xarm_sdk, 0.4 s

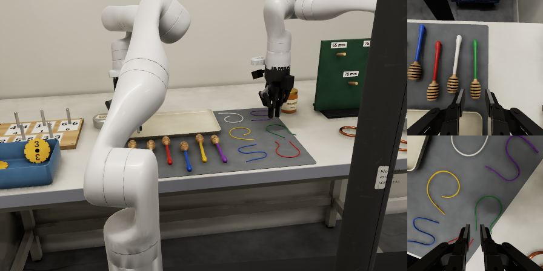R 665 -60 884, 0 0 -100, 57 -82 0, 18. L 610 383 876, -34 -4 -94, -11 99 0, 36. Camera -489 247 1348, 90 -6 -42, -8 -100 -1
right.set_servo_cartesian([664.6, -59.9, 884.1, -179.8, 0.2, 34.4])
right.set_gripper_position(184)
left.set_servo_cartesian([610.1, 382.8, 876.4, -180.0, -20.1, -173.8])
left.set_gripper_position(361)

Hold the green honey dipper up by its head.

right.set_servo_cartesian([668.9, -59.9, 866.5, -179.9, 0.2, 37.6])
left.set_servo_cartesian([610.0, 382.9, 876.5, -179.9, -20.1, -173.8])
